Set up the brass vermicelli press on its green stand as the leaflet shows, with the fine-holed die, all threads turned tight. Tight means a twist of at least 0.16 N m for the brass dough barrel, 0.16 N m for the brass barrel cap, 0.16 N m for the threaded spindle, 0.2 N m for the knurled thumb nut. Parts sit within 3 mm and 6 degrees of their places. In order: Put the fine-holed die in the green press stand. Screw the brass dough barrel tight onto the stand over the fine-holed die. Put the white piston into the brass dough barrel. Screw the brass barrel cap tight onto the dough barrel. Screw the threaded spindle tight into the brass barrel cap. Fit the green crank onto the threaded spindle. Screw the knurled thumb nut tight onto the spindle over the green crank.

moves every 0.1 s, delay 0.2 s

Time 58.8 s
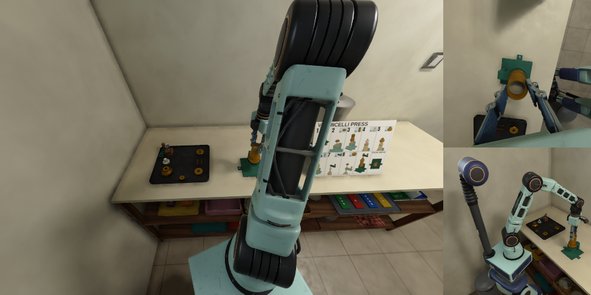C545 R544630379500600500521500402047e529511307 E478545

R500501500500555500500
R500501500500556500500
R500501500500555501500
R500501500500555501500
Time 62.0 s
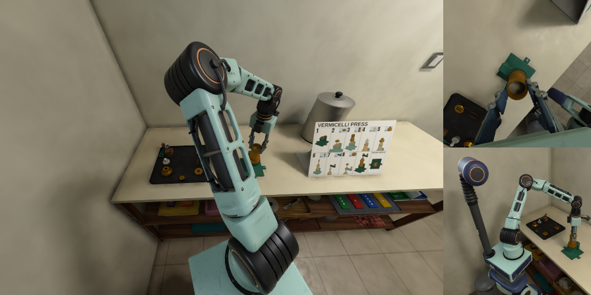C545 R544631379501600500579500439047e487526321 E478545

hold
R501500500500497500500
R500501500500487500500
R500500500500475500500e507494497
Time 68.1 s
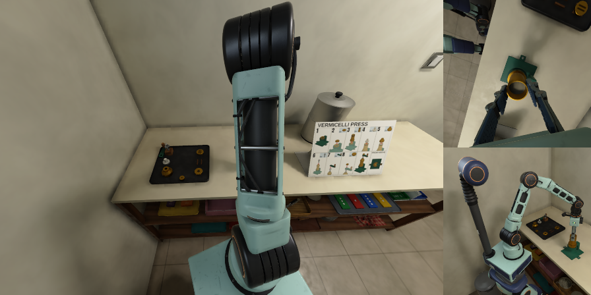C545 R544631379500600500457500590047e510514313 E478545

R500501500500558501500
R500501500500557500500
R500501500500558500500e479509507
R500501499500557500500
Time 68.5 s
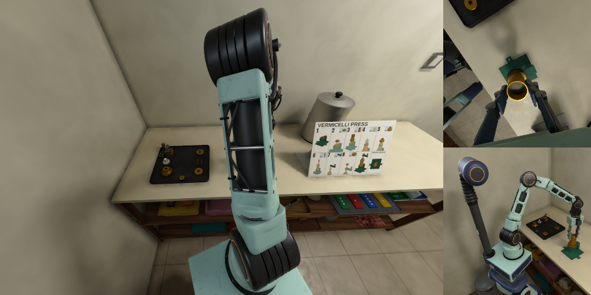C545 R544631379500600500541500591047e504516315 E478545

R500501499500556500500
R499501499499548500500
R499501499499539501500
R499501499500533501500
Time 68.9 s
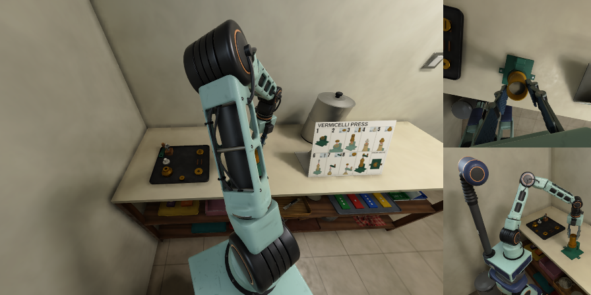C545 R544631379500600500597499524047e496520318 E478545

R499501499500529500500
R499501499499523500500
R499501499499518501500
R499501500500511501500
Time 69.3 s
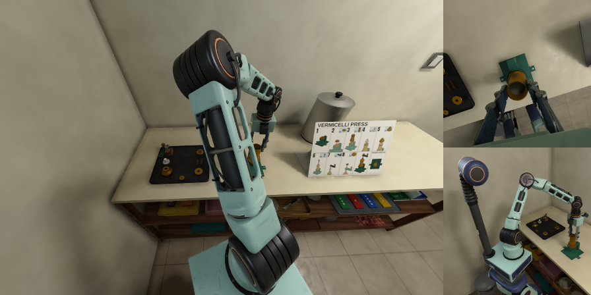C545 R544631379501600500599499486047e492523319 E478545

R499501500
hold
hold
R499501500499509500500
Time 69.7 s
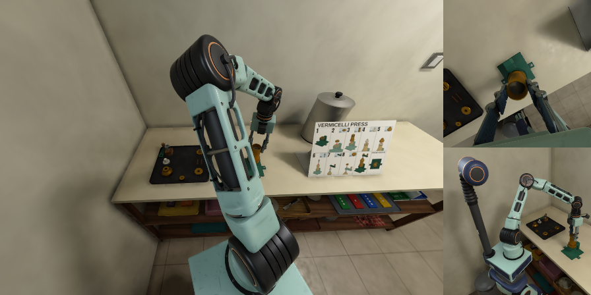C545 R545631379500600500596500473047e491523320 E478545

R499501500499516500500
R499501500500512500500
hold
hold
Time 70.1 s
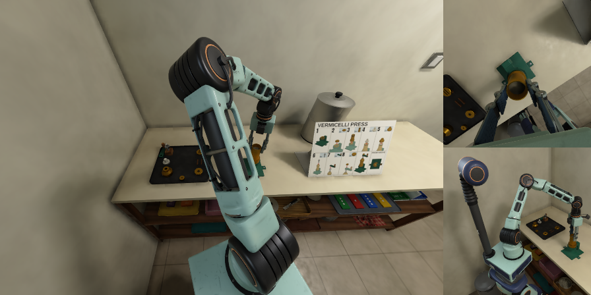C545 R545631379501600500592499460047e489525320 E478545

R499501500500501501515
hold
hold
hold
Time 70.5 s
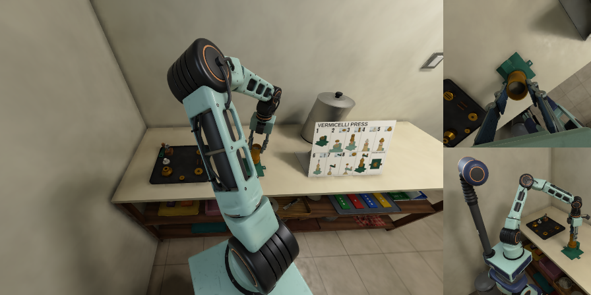C545 R544632379500600500591500459054e489525320 E478545

R500499499
R500494500
R499487500500499500500
R494475500500494500500
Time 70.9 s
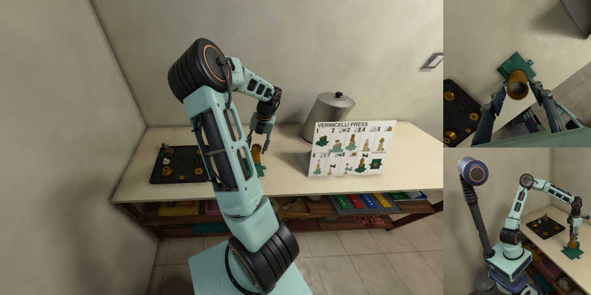C545 R544631379500600500591500459062e489524320 E478545

R485466499500489500474
R469465499500484500500
R454471500499480500500
R444484501499478500500
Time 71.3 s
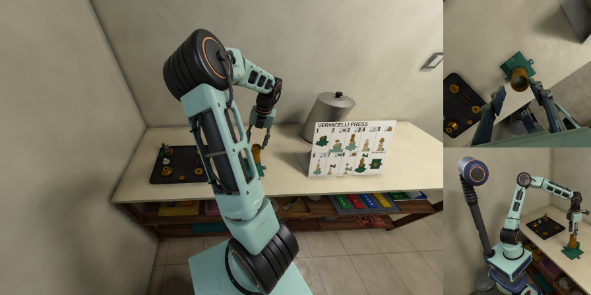C545 R539620379500600501595500469058e488518311 E478545

R441496502500478500500e484497480
R438505503500478500500
R438512503500479500500
R440517503500479500500
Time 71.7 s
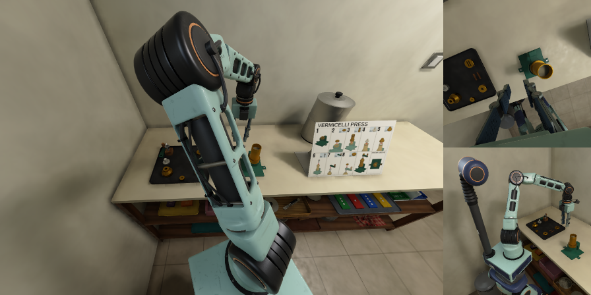C545 R516614380500600500600500501036e482516302 E478545

R442520503500479501500
R442524504500478501500
R442526505500478501500
R442527505500478500500
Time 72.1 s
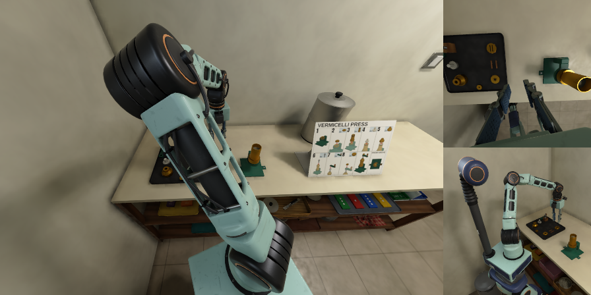C545 R490622382501600500594500533036e474520301 E478545

R443527505500478500500
R443528505501478501500
R445528506501479501500
R445527506501479501500
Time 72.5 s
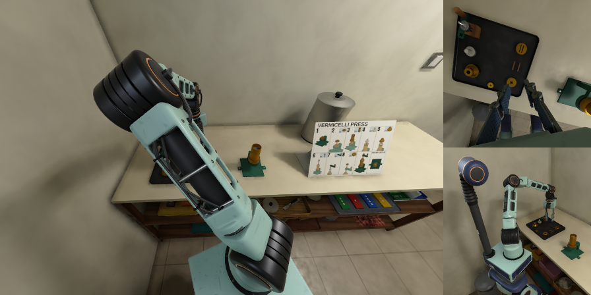C545 R465634385501600499578499562036e466529305 E478545

R444527507500479501500
R443525508500479501500
R445523508501478501500
R450520507501478501500
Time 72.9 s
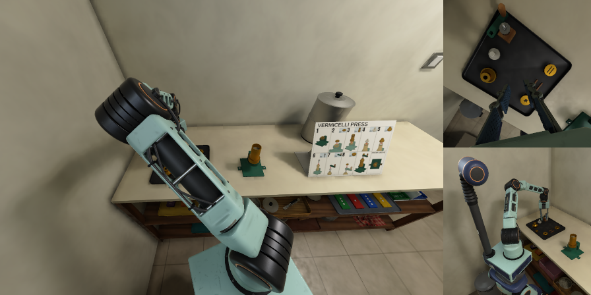C545 R441646388501600499555500584036e458541310 E478545

R457518507501479501500
R472513506501484501500
R485508504500489501500
R494503502
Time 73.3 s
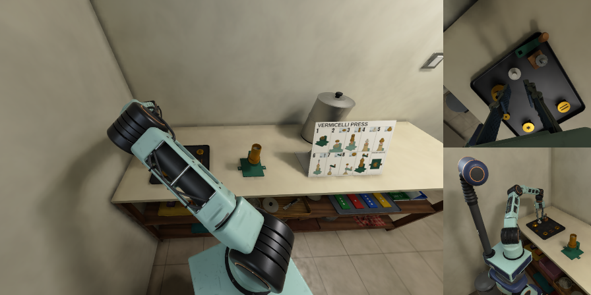C545 R420655391501600500526500597036e453554315 E478545

hold
hold
hold
R501502501
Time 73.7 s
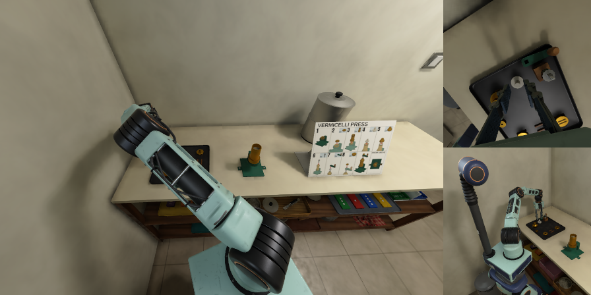C545 R418656391500600500519500598036e453555317 E478545

R503505500
R504508499
R502509499
R501509500
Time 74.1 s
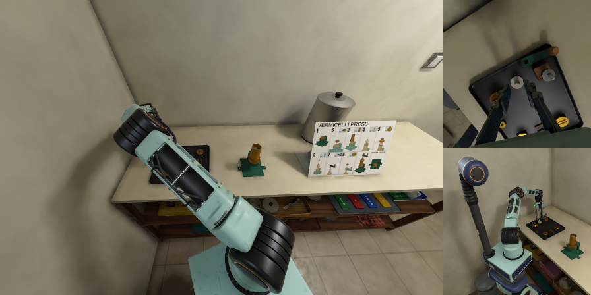C545 R419658391500600500519500598036e453555317 E478545

R501509501
R500507501
R500506500
hold
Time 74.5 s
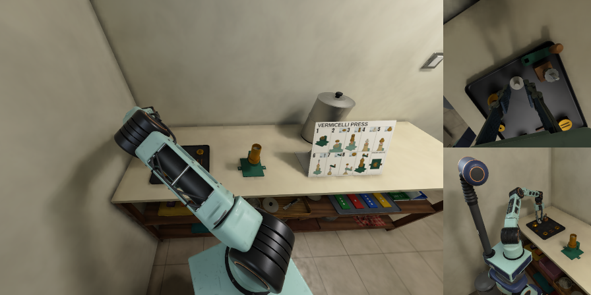C545 R419661391500600500519500598036e453557317 E478545

hold
R500500500
R500500500501499500464
hold
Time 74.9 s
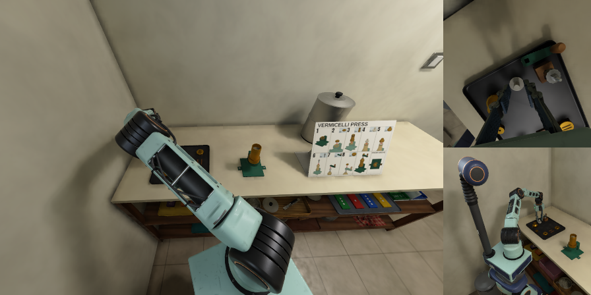C545 R419663391500600500519500598036e453557317 E478545

R500500500500500500500
hold
hold
hold
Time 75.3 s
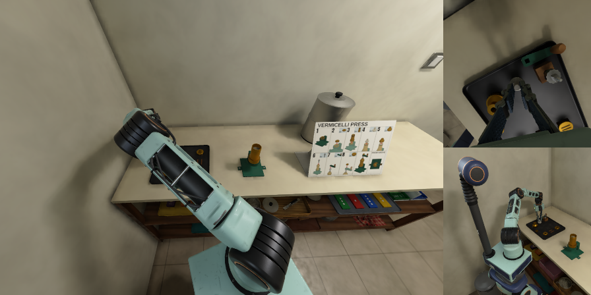C545 R419662391500600500519500598015e453557317 E478545

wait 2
R500495500
R502487499
R508474499e503484492
R516464498
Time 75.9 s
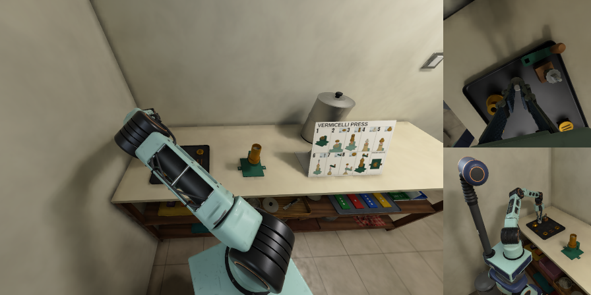C545 R419660391500600500519500598014e453556316 E478545

R527459496
R539457495
R547461495
R551465496499501499500
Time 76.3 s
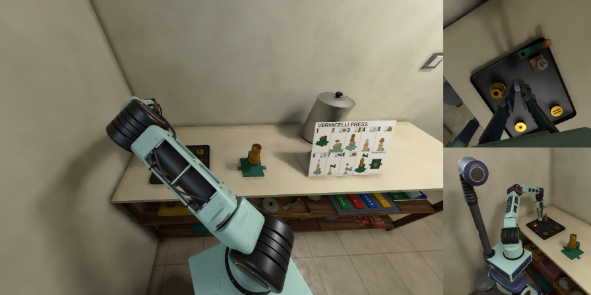C545 R428646390500600501519499598014e458541311 E478545

R555470496
R557474495
R558477495
R559479496
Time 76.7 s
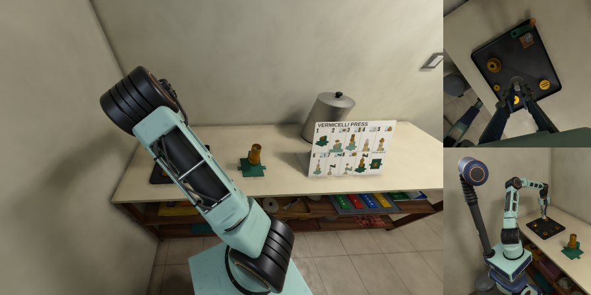C545 R450631387500600500520500598014e470527306 E478545

R561482496
R561484496
R561485497500501499500
R561487497
